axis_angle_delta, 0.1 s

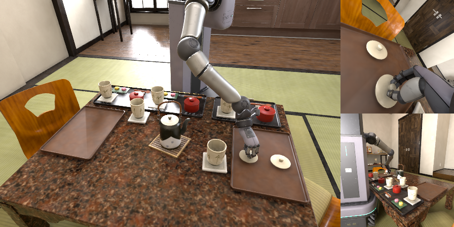R 505 -349 355, 0 0 -100, 87 -50 0, 12, tips 13 25 105, 20 50 106, 6 49 106, -9 34 55. Base. Camera 721 -991 996, -58 56 -58, 71 71 -3

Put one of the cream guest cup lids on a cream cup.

position: -0.1 0.0 0.1; gripper: 0.0; thumb: 0.1 1.0 -0.2; index: -0.1 -0.3 -0.1; middle: -0.1 -0.5 -0.3; ring: 0.0 0.0 -0.3
base: 0.0 0.0 0.0
